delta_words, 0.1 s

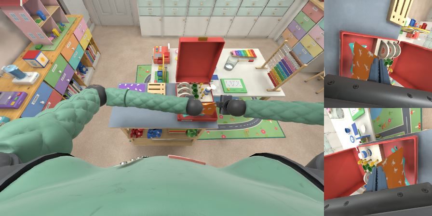R 367 695 429, 1 78 62, -1 62 -78, 2. L 155 695 429, 0 79 61, 1 -61 79, 2. Base. Head 0 60. Camera 1652, 0 87 49, 100 0 0

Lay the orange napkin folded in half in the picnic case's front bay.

R down 3 away 1 tipaway 0 close 2 L down 4 away 1 close 2 B500500500
